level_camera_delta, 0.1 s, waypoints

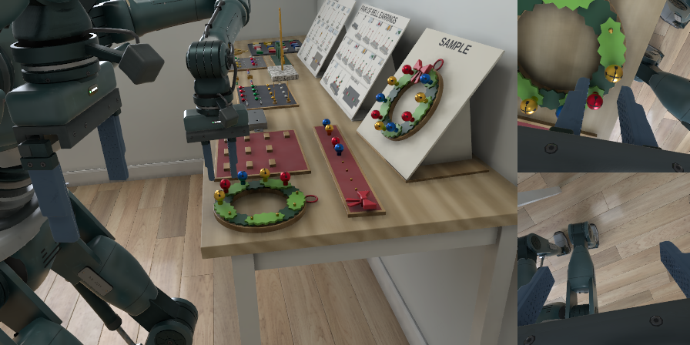R -178 208 403, 0 100 0, -11 0 -99, 110. L -93 369 779, 1 100 0, -99 1 -14, 31. Base. Camera 1253, -3 43 90, 100 7 0

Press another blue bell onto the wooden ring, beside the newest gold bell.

R500500500 L517485514500500500500 B499500500
